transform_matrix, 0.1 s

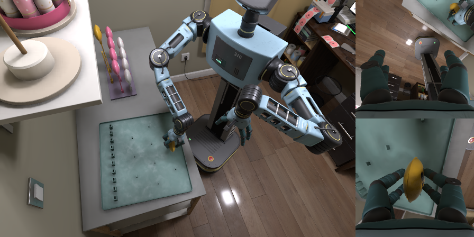R 475 1 90, 22 -13 -97, -82 52 -25, 32, tips 19 -24 130, 19 24 130, -19 25 131, -19 -24 130. L 345 224 380, 0 0 -100, 0 -100 0, 112, tips 19 66 131, 19 -66 131, -19 -66 131, -19 66 131. Base. Camera 817 348 1157, -38 -35 -86, -72 70 3
right matrix: -0.533 -0.818 0.218 0.475 -0.846 0.516 -0.132 0.001 -0.005 -0.254 -0.967 0.090; gripper: 0.032; thumb: 0.019 -0.024 0.130; index: 0.019 0.024 0.130; middle: -0.019 0.025 0.131; ring: -0.019 -0.024 0.130
left matrix: 1.000 0.001 -0.002 0.345 0.001 -1.000 -0.002 0.224 -0.002 0.002 -1.000 0.380; gripper: 0.112; thumb: 0.019 0.066 0.131; index: 0.019 -0.066 0.131; middle: -0.019 -0.066 0.131; ring: -0.019 0.066 0.131
base: 0.000 0.000 0.000

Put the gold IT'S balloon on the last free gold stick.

right matrix: -0.533 -0.817 0.219 0.476 -0.846 0.516 -0.133 0.002 -0.004 -0.256 -0.967 0.114; gripper: 0.017; thumb: 0.019 -0.018 0.128; index: 0.019 0.013 0.127; middle: -0.019 0.013 0.127; ring: -0.019 -0.012 0.127
left matrix: 1.000 0.001 -0.002 0.345 0.001 -1.000 -0.001 0.223 -0.002 0.001 -1.000 0.380
